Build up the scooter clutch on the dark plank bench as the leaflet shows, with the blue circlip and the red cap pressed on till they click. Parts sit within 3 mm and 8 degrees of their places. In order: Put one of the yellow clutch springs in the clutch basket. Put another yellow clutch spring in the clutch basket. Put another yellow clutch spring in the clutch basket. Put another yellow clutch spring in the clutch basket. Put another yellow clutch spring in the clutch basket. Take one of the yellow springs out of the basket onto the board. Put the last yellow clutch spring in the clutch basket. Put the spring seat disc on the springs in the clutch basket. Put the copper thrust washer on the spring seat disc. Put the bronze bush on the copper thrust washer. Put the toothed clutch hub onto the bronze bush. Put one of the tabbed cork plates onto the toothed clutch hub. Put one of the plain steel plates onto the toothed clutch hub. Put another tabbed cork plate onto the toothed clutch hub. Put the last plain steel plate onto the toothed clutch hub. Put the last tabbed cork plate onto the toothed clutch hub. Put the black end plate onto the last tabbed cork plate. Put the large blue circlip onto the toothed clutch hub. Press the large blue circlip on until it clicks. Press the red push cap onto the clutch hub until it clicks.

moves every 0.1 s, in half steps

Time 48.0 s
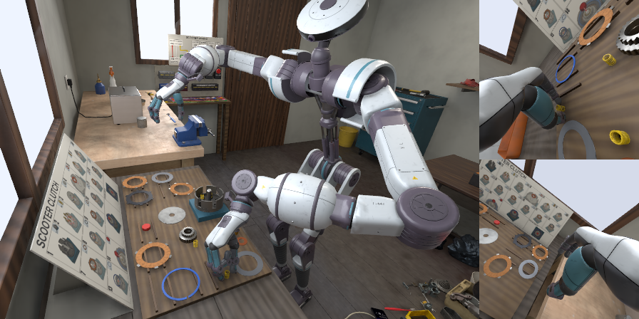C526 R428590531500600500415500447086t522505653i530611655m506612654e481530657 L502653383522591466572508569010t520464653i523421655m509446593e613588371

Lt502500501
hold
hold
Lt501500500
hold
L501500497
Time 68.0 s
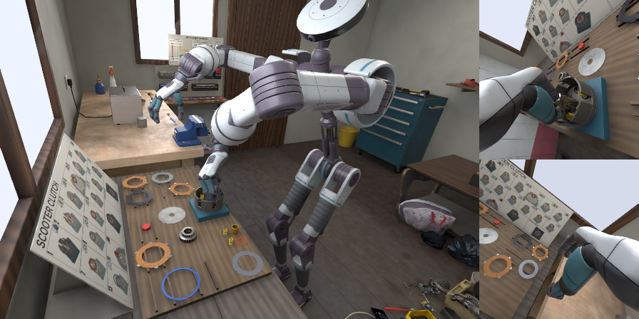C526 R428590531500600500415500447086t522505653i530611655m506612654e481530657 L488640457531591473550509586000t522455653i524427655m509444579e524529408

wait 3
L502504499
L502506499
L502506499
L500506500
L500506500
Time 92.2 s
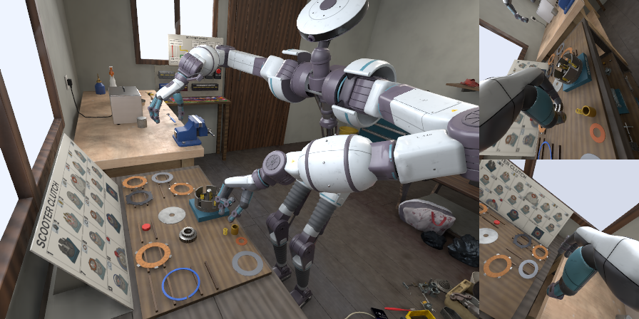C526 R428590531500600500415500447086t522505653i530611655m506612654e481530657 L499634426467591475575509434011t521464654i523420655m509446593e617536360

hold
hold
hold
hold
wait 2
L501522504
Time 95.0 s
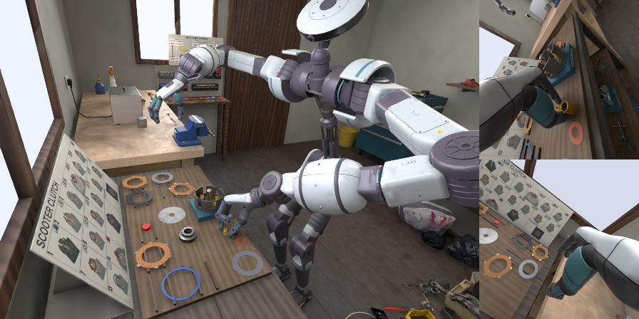C526 R427590531500600500415500447086t522505653i530611655m506612654e481530657 L499652427467591475574508434011t521464653i523420655m509446593e615549361

hold
hold
L499498498
L499494498t501498500i501503500
Lt500495500i501507500
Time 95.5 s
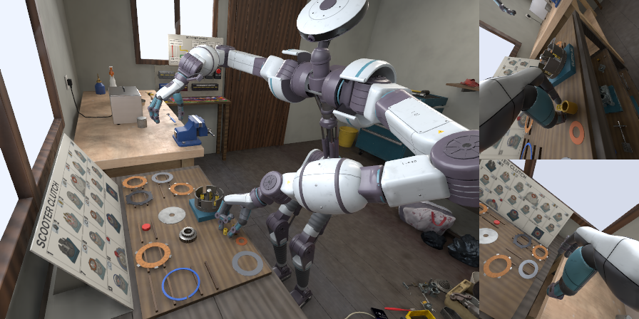C526 R427590531500600500415500447086t522505653i530611655m506612654e481530657 L499652427467591475574508434010t521464653i523420655m509446593e615549361

Lt500495500
Lt500495500
Lt500496499i500505499m500500499
Lt500493498i501508498m500500496
Lt500495498i501507498
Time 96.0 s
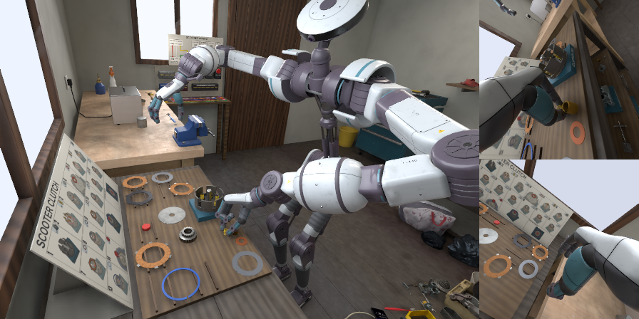C526 R427590531500600500415500447086t522505653i530611655m506612654e481530657 L499651427467591475574509434001t521458653i524427655m509446592e615549361

Lt501496499i501505499m500500496
Lt501497499i500503499m500500496
Lm500500496
Lt501497499i500502499m500500498
L500498500t501496499i500503499m500500501
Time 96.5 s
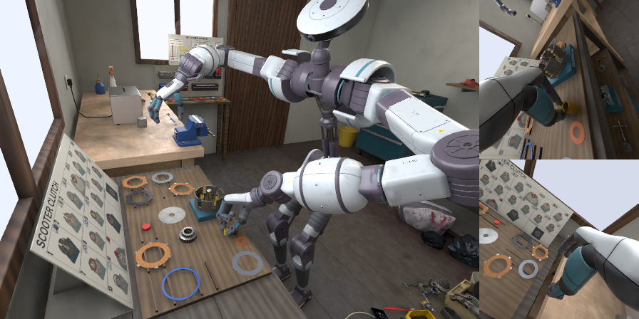C526 R427590531500600500415500447086t522505653i530611655m506612654e481530657 L499651427467591475574509434001t521458653i524428655m509445585e615549361

L500486500t501493498i501506498m500500499
L500472500i501507498m500500497
L498452501
L496440506m500500496
L481434522500506500500
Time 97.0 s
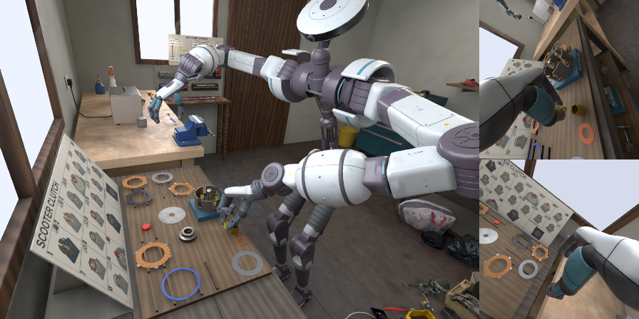C526 R427590531500600500415500447086t522505653i530611655m506612654e481530657 L499643427467591475574509434000t521458653i524429655m509445582e617543360

L464438541500512500500t502493499m500499497e444446504
L449446558500518500500
L440454567499520498500
L438458573499522498500
L438460574500522500500
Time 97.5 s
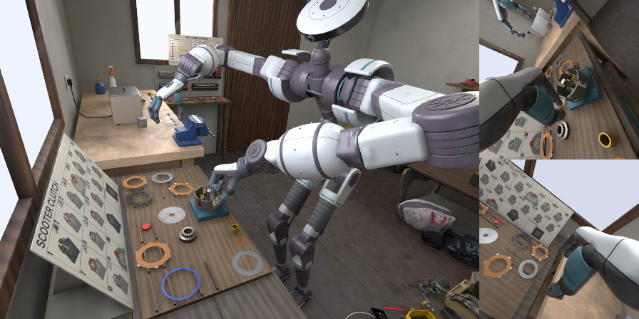C526 R427590531500600500415500447086t522505653i530611655m506612654e481530657 L488631440464591479565508425001t521457653i524429655m509444579e597530363

L439466572502524499500e397436532
L440476567502524499500e397438539
L456512548500516500500e421486530
L478548527e459540509
L495558508e486560497
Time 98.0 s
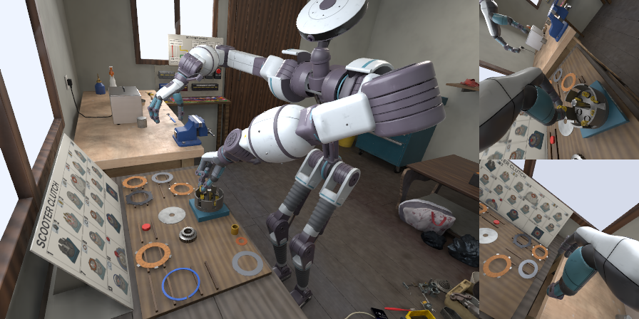C526 R427590531500600500415500447086t522505653i530611655m506612654e481530657 L474629457462591486551508414001t521457653i524429655m509444579e576523369

L500540500e498546494
L501518497e503524497
hold
hold
hold
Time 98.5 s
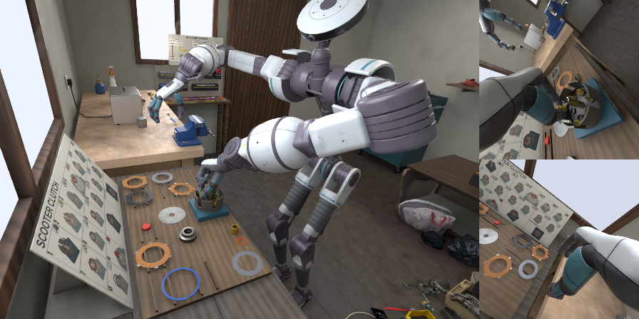C526 R428590531500600500415500447086t522505653i530611655m506612654e481530657 L474634457461591486551508415001t521457653i524429655m509444579e575529369

hold
hold
hold
hold
hold
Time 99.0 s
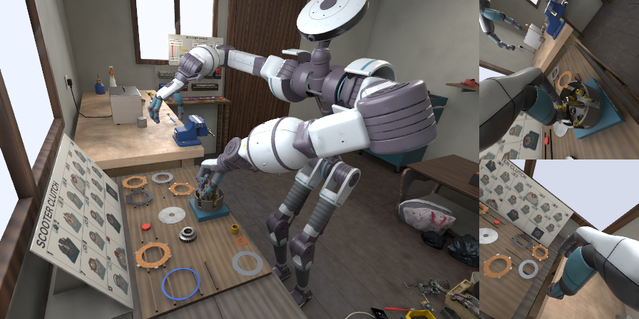C526 R428590531500600500415500447086t522505653i530611655m506612654e481530657 L474634457461591486551508415001t521457653i524429655m509444579e575529369

L498514501t502490497i502509497
L496526500t502488497i502511497
L496530500t502488496
L497520499
L500512500m500500499
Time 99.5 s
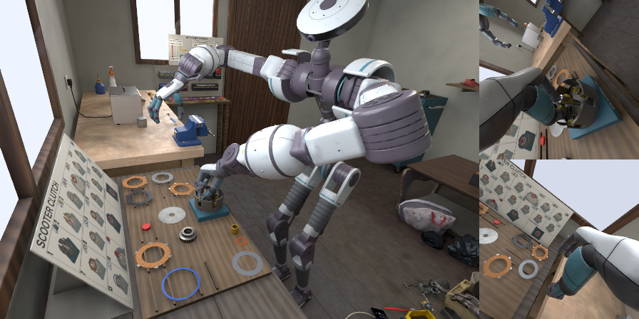C526 R427590531500600500415500447086t522505653i530611655m506612654e481530657 L474640457462591486551508415000t522456653i525429655m509444579e574534369

Lt502489497i502512496
hold
hold
hold
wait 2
L501502502
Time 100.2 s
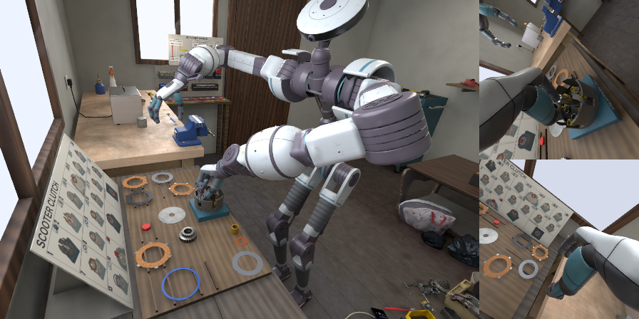C526 R427590531500600500415500447086t522505653i530611655m506612654e481530657 L474640457461591486551508415000t521457653i525429655m509444578e575535369

L501504502
L500506500
L500506500
L500508500
hold
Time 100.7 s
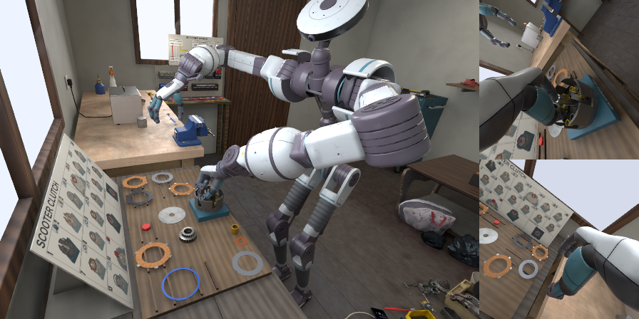C526 R427590531500600500415500447086t522505653i530611655m506612654e481530657 L474641457461591486551508415000t521457653i525429655m509444578e574536369

L500506500
hold
L500504500
L500502500
hold
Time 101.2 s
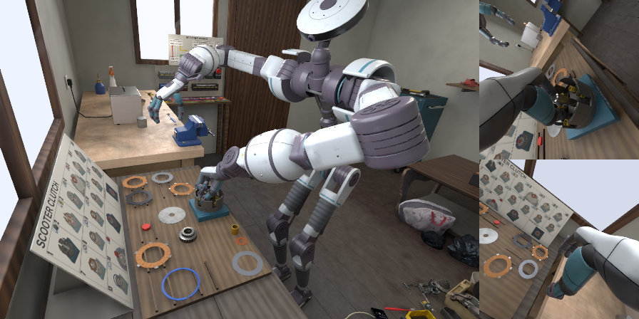C526 R427590531500600500415500447086t522505653i530611655m506612654e481530657 L474642457461591486551508415000t521457653i525429655m509444578e574537369

hold
hold
L498500501t504488497i501511496
Lt503491498i501508497
L498500501t500497499i500503499
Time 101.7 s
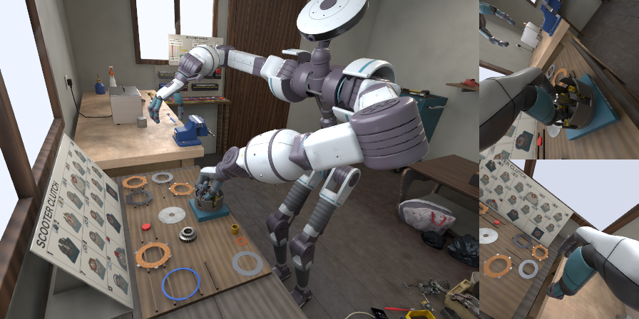C526 R427590531500600500415500447086t522505653i530611655m506612654e481530657 L474642457461591486551508415000t522457653i525429655m509444578e574537369

Lt499500500i500499500
Lt499501500
Li500499500
Lt500501500
Lt500503500i500497500
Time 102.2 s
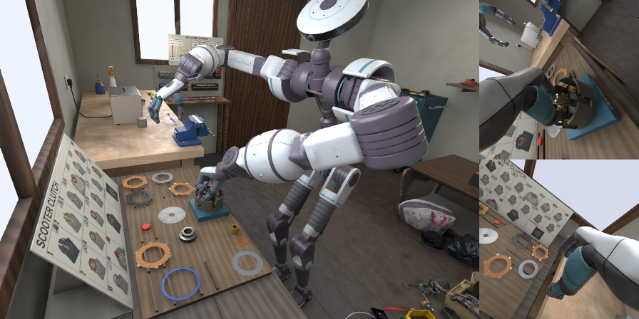C526 R427590531500600500415500447086t522505653i530611655m506612654e481530657 L473642457461591486551508415003t521459653i525427655m509444578e574537369

Lt500503499i500497500
Lm500500502
Lt501500500i499498500m500501507
Lt500499501
hold
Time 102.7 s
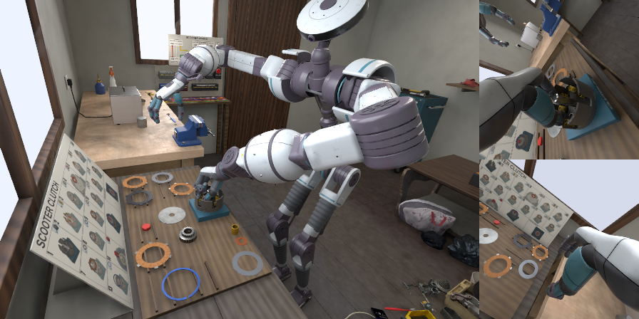C526 R427590531500600500415500447086t522505653i530611655m506612654e481530657 L473642457461591486551508415006t521461653i524423655m509445585e574537369

Lm500502505
Lm500502505
Lm500501505
L500496500
L500476500m500499502
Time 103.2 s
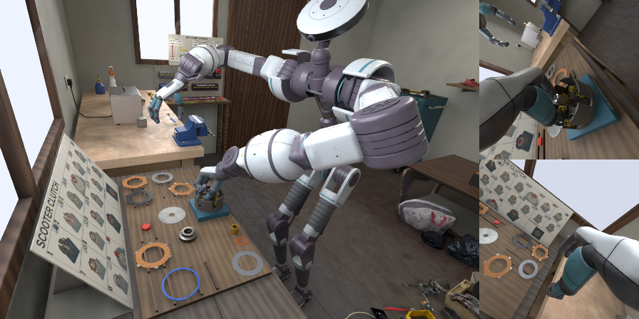C526 R427590531500600500415500447086t522505653i530611655m506612654e481530657 L473642457461591486551508415005t521460654i524423655m509447591e574537369

L497454499m500499502
L490432497502498499500m500499502
L483424496504492499500
L479438495507480495500e500458504
L479462495510470492500e502498499
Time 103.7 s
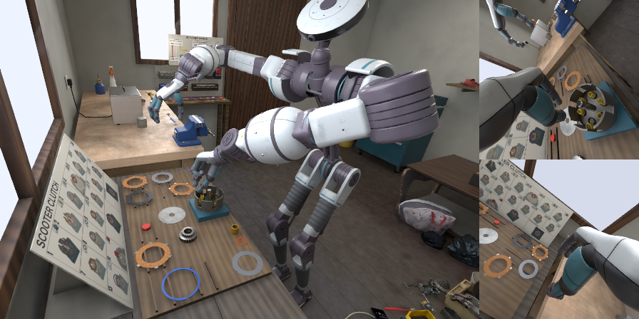C526 R428590531500600500415500447086t522505653i530611655m506612654e481530657 L471627456463592486557510418006t521460654i524423655m509446593e575525370

L474476493511464489500e497520499
L471478490512462491500e497524499
L469480490512462491500
L469482492512464491500
L467482491510464492500
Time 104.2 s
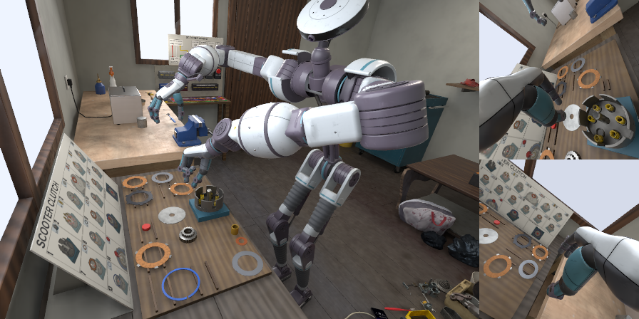C526 R428590531500600500415500447086t522505653i530611655m506612654e481530657 L464621454478597487582511444006t521460654i524423655m509446593e573529370

L469482490510464492500
L468480489512462493500
L468480489512462493500e481506507
L469482490510462492500e473500512
L467482491510464492500e473496512
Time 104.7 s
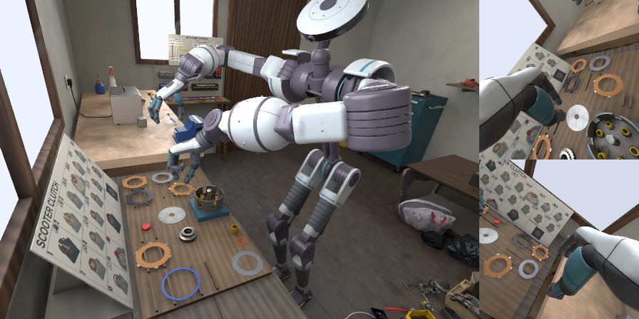C526 R428590531500600500415500447086t522505653i530611655m506612654e481530657 L456617451489599491597508476006t521460654i524423655m509446593e568531372

L466480489510464492500
L471484490512464491500
L472482489510466492500
L475484490508470493500
L480488493507476495500
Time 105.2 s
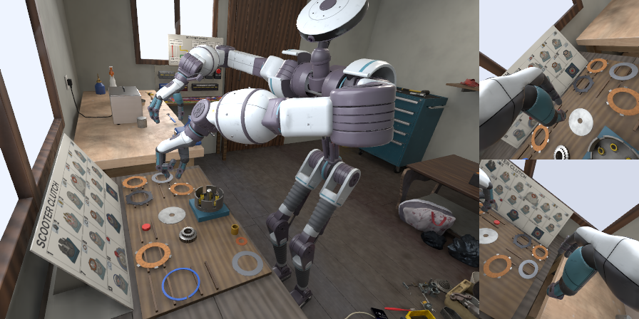C526 R427590531500600500415500447086t522505653i530611655m506612654e481530657 L449612449498600499600502505006t521460654i524423655m509446593e562531375

L486492497505484496500
hold
L497498499500498500500
hold
hold
hold
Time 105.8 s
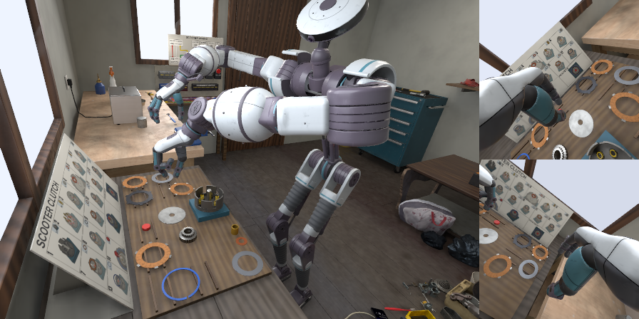C526 R427590531500600500415500447086t522505653i530611655m506612654e481530657 L448612449499600501599501510006t521460654i524423655m509446593e560531376

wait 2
Lt500502500i500498501m500500501
Lt500513502i500485503m499498514
Lt500531502i502467502m498485538
Lt500542500i504459499m497449556
Lt500539497i506465496m498435545
Lt500524496i504480496m499448520
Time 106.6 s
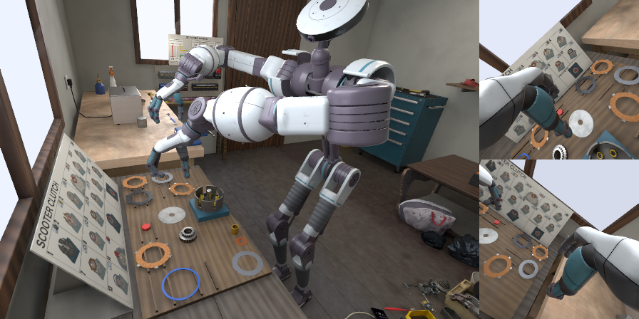C526 R427590531500600500415500447086t522505653i530611655m506612654e481530657 L448612449499600501599501510092t521502655i528379656m506401652e560531376

Lt500511497m500473501
Li501497499m500486499
hold
Li500499500m500497500
Li497499500m500518499
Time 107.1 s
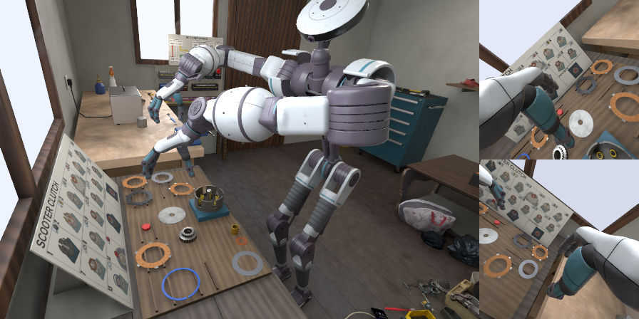C526 R427590531500600500415500447086t522505653i530611655m506612654e481530657 L448612449499600501599501510119t521513652i530370653m505370655e560531376

Li494500500m501554483
Li493500499m502568455
Lm502548446
Lm502520463
Li499497499m501504487
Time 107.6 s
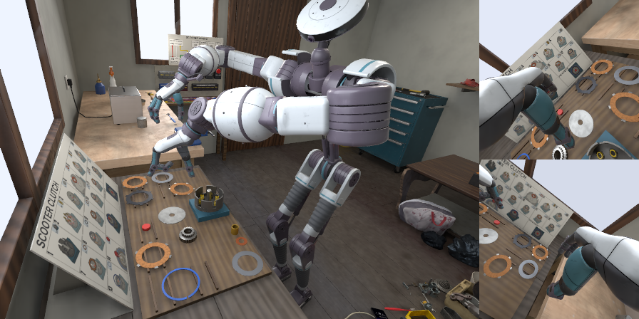C526 R427590531500600500415500447086t522505653i530611655m506612654e481530657 L448612449499600501599501510084t521513652i522374654m508444601e560531376

Lm501502492
hold
L503500501498500501500t500494502i499503501e497492503
L513500501494500500500t500490502i499507502
L525500504492500501500t500488501i500510502
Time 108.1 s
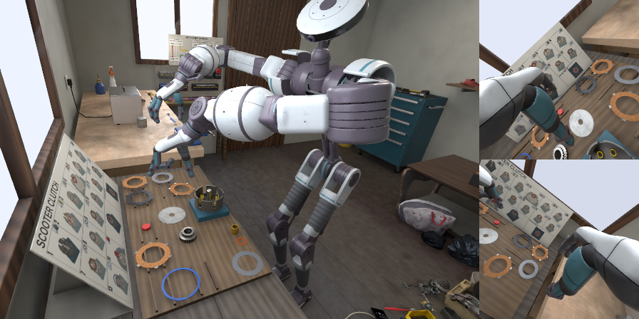C526 R427590531500600500415500447086t522505653i530611655m506612654e481530657 L448612449499600500599501510081t521511653i521373653m509446593e560530376

L532504505489498500500t500489500i500510501
L534504506487498500500t500491499i500510499
L534502504487498500500t500491499i500509499
L534502504487500500500t500491500i500509500e504488499
L532502505489500500500t500490500i500509500e499486503
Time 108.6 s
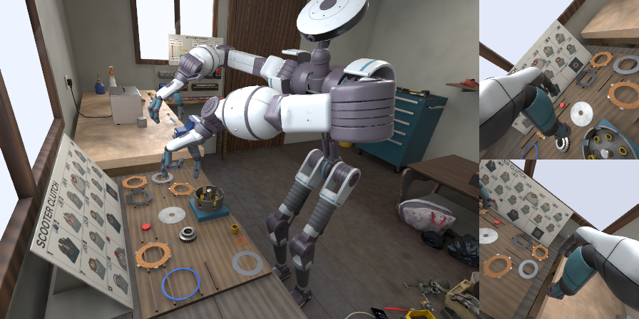C526 R427590531500600500415500447086t522505653i530611655m506612654e481530657 L457612449498599489599503511053t521492653i521391654m509446593e561529375

L532502505489500500500t500489500i500511500
L532504505487498500500t500490500i500511500
L534504506487498499500t500490500i500511500
L534504506487500499500t500491500i501511500
L534502504489500500500t500491500i501511500
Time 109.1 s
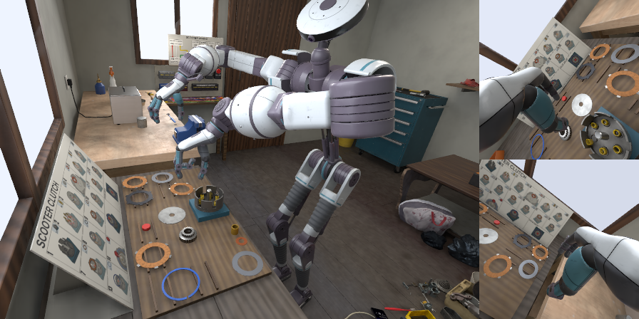C526 R427590531500600500415500447086t522505653i530611655m506612654e481530657 L465613450498598480599504511031t521478653i521407655m509446593e561527376

L532502505489500500500t500491500i501511500e495490504
L534504504487498500500t500491500i501511500e490488508
L533504507487498500500t500490500i501510500
L533504507487500499500t500490500i500505500
L532506505487500499500t500497500i500503500
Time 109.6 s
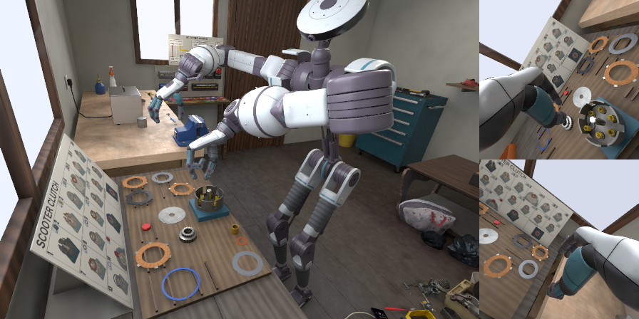C526 R427590531500600500415500447086t522505653i530611655m506612654e481530657 L473614451497595470599506512009t521463653i523423655m509446593e560525377

L532504505487498499500t500497500
L531508503485498501500t500498499i500504499
L527512505485498499500t500499500i500501500e474496516
L521520505485500499500t500499500i500501500e469502520
L513526506485500499500t501495499i501505499m500500498e465506522
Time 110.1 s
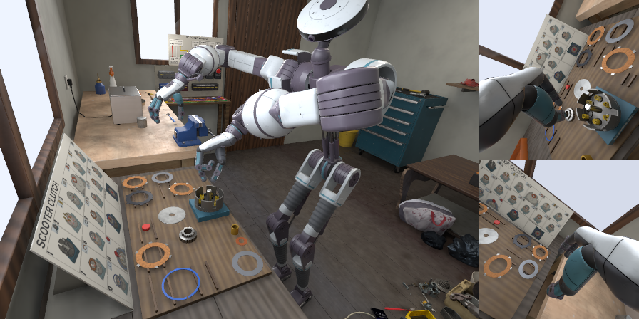C526 R428590531500600500415500447086t522505653i530611655m506612654e481530657 L481616452498590457599508511003t521459653i524426655m509446593e555525380

L508530504485498501500t500499500i500501500m499500500e467514519
L503526503487498500500i500498500e467512521
L501518502m500500501
hold
hold
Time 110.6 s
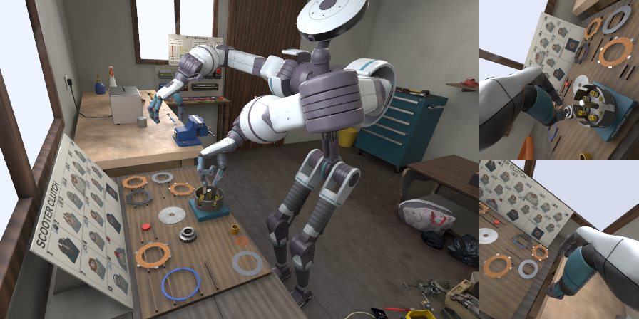C526 R427590531500600500415500447086t522505653i530611655m506612654e481530657 L482621452498587450599509511002t521458653i524426654m509446593e549528383

hold
L500518500
L500538500
L500554500e489534504
L499556498498500501500e486532507
L500546500
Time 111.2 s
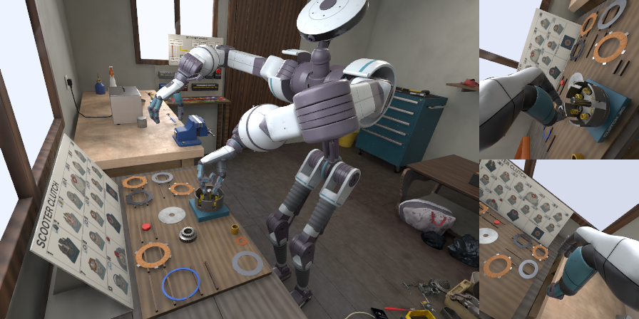C526 R427590531500600500415500447086t522505653i530611655m506612654e481530657 L482630452498587450599509512002t521458653i524425654m509446593e547534384

L502534499
L500516500
hold
hold
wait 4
L501502502
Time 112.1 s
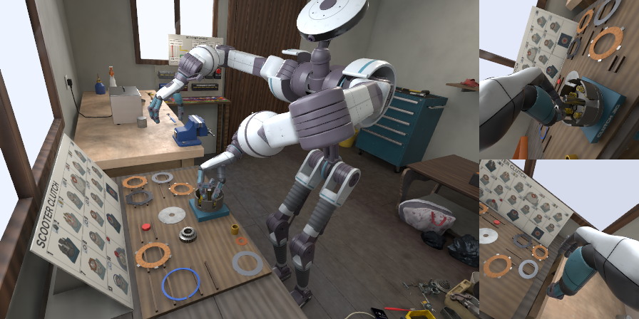C526 R427590531500600500415500447086t522505653i530611655m506612654e481530657 L482635452498586450599509511002t521458653i524425654m509446593e546537385

L501506504
L501510504
L501512502
L500512500
L500512500
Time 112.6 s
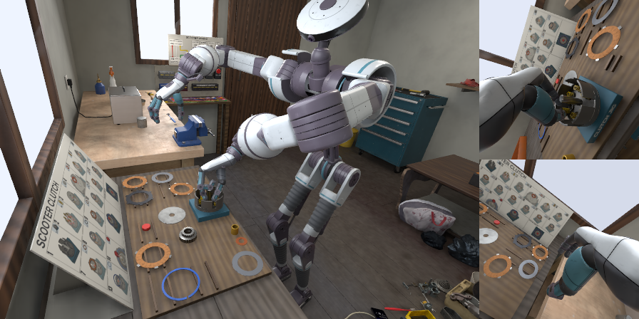C526 R427590531500600500415500447086t522505653i530611655m506612654e481530657 L483637453498586450599509512002t521458653i524425654m509446593e545539385

L500512500
L500512500e496502501
L500512500
L500510500
L500510500
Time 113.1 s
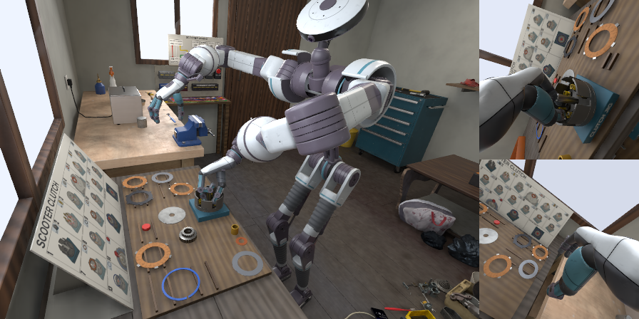C526 R427590531500600500415500447086t522505653i530611655m506612654e481530657 L483640453498586450599509512002t521458653i524425654m509446593e545541386

L500508500
hold
hold
L500500500
Lt501501500
hold
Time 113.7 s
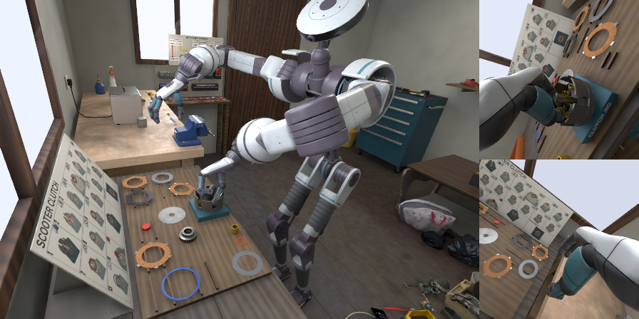C526 R427590531500600500415500447086t522505653i530611655m506612654e481530657 L483641452498586450599509512002t521458653i524425654m509446593e545541386

Lt502502501
hold
hold
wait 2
L500500500502500499500
L499500498t502502500
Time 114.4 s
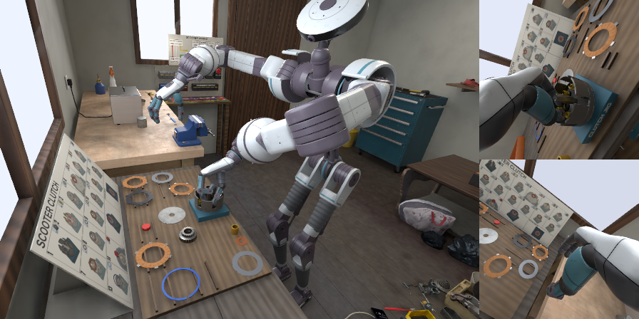C526 R427590531500600500415500447086t522505653i530611655m506612654e481530657 L483641452498587450599509511002t521458653i524425654m509446593e545541386

hold
hold
L499500498
hold
L500502496t501502501
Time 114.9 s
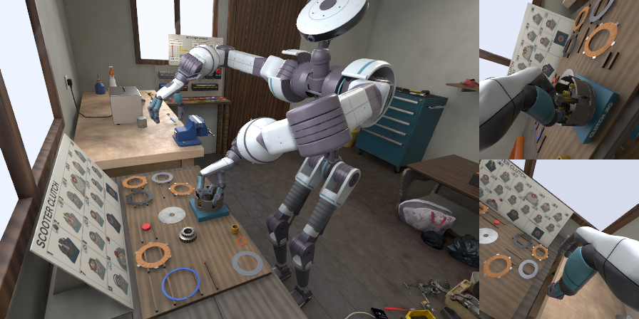C526 R427590531500600500415500447086t522505653i530611655m506612654e481530657 L482641452498587450599509512003t522459653i524425654m509446593e545541385

hold
hold
L500500500
hold
Lt499502500
Lt499501500
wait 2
Lt499501500
L500500500500496500500
L500500500500494500500t498501500
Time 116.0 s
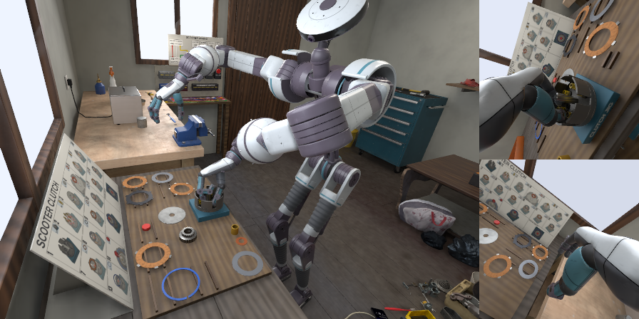C526 R427590531500600500415500447086t522505653i530611655m506612654e481530657 L482641452499587450599509513003t522459653i524425654m509446593e546542385

L500500500500492500500
L499500498500494500500
L499500498500494500500
L501500497498492501500
L501500497500492500500
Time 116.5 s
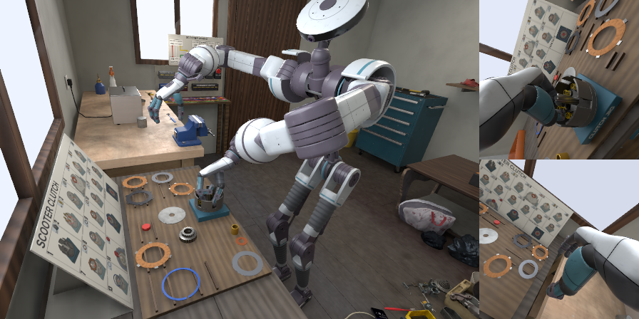C526 R427590531500600500415500447086t522505653i530611655m506612654e481530657 L482641451502587450598509519002t522458653i524425654m509446593e544543386

L500500500500502500500
Lt500498500i500501500
Lt500494499i500505499m500500497
Lt501490497i501508497m500501496
Li501508498m500500496
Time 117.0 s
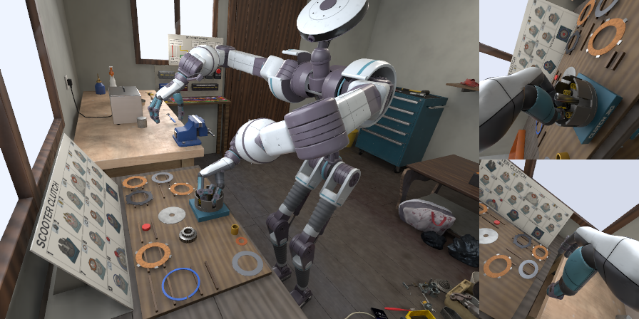C526 R428590531500600500415500447086t522505653i530611655m506612654e481530657 L482641451501587450598509518000t522455653i524429654m509446590e545543386

Lt500493498m500500496
Lt499499500i500501500m500500496
Lt499502501i500497501m500500496
Lt499503501i499496501m500500497
L499500498t499503501m500499499
